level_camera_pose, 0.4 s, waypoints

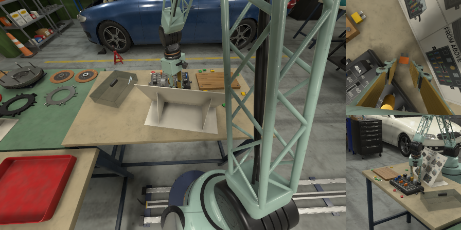R 31 554 582, 13 98 -11, -66 0 -75, 42. Camera 583, 0 82 58, 100 0 0
R508638395513598489434500425042

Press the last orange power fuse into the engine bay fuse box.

R508639395513599489434500425032
